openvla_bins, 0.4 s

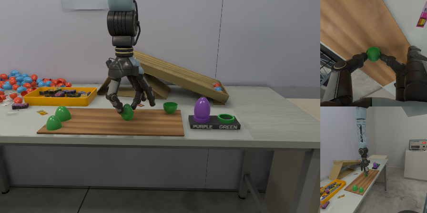R -118 -3 829, -1 93 36, 72 -25 64, 33, tips 0 -29 176, 30 102 174, 0 27 178, -30 94 177. Camera 355, 1 -94 -35

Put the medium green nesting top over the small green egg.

124 105 118 128 128 128 73 128 122 128 128 138 121 128 133 128 128 141 121
